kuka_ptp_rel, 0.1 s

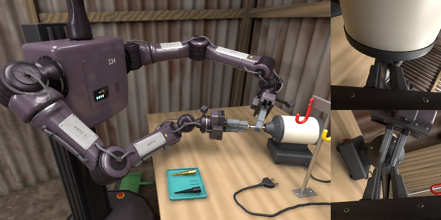R joints 41 -8 -88 75 60 -35 124, 566 214 118, 95 31 0, 5 -17 98, 15. L joints 98 41 -116 53 -52 72 -50, 613 229 118, -6 -83 -55, 17 -55 82, 12. Torso joints 617. Base. Camera 622 -480 485, -44 80 -42, 88 47 -2

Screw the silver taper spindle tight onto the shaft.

R: PTP_REL {A1 -2.36, A2 -0.51, A3 2.70, A4 0.32, A5 -1.25, A6 2.21, A7 9.24}
R: GRIP(9.5)
L: PTP_REL {A1 -0.09, A2 -0.03, A3 0.01, A4 -0.06, A5 0.05, A6 -0.01, A7 -0.01}
L: GRIP(0.2)
